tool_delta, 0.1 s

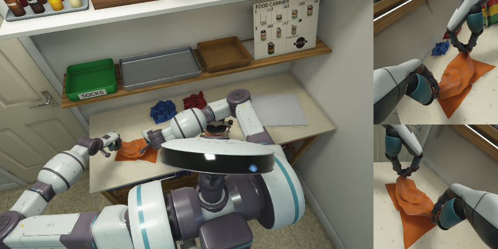R -245 1130 665, -1 100 6, -51 -5 86, 0, tips 23 51 151, 30 70 154, 6 68 153. L -448 1130 642, 0 100 5, -34 5 -94, 0, tips 21 -53 151, 29 -68 154, 6 -68 152. Base. Camera 2036, -2 81 58, 100 2 0

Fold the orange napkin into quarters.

R498502468501499497500t502520492i499484494m500494497 L492503469499499497500t504483493i500514494m499503498 B500500500
